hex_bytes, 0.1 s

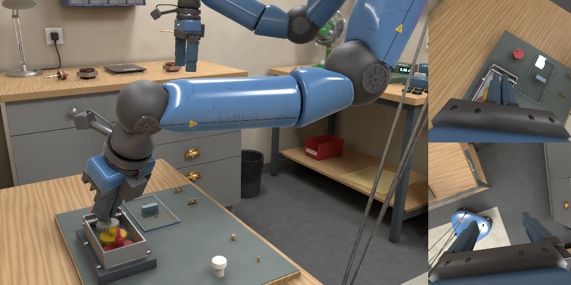R -83 160 1188, -8 100 0, -36 -3 93, 94. L -183 322 620, -40 85 34, 64 0 77, 6. Base. Camera 400, 0 31 95, 100 1 0

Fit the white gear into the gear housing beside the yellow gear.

800800800800800800000800800800800800800C31800800800
